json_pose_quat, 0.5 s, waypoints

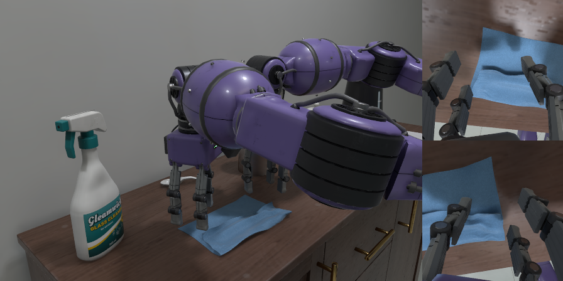R 585 253 62, -1 0 -100, -43 -90 0, 57. L 606 434 58, -1 0 -100, 39 -92 0, 77. Camera 124 871 419, 68 -67 -32, -71 -71 -2
{"right": {"position": [0.585, 0.253, 0.062], "rotation": [0.000, -0.975, 0.221, 0.006], "gripper": 0.057}, "left": {"position": [0.606, 0.434, 0.058], "rotation": [0.000, 0.980, 0.198, -0.006], "gripper": 0.077}}

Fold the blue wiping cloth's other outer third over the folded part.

{"right": {"position": [0.611, 0.253, 0.064], "rotation": [0.004, -0.961, -0.278, 0.007], "gripper": 0.046}, "left": {"position": [0.624, 0.434, 0.063], "rotation": [0.001, 0.952, -0.305, -0.007], "gripper": 0.058}}
